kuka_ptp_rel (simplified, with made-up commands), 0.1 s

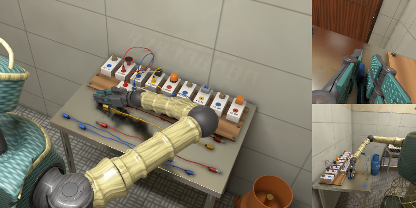R joints 92 27 59 94 16 -29 61, 717 151 880, -11 94 -32, 99 12 0, 19. Torso joints 652. Base. Camera -319 -665 2198, 62 30 -72, 47 -88 4

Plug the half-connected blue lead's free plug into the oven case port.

PTP_REL {A1 -0.09, A2 0.01, A3 0.10, A4 0.10, A5 0.05, A6 0.10, A7 -0.07}
GRIP(0.0)
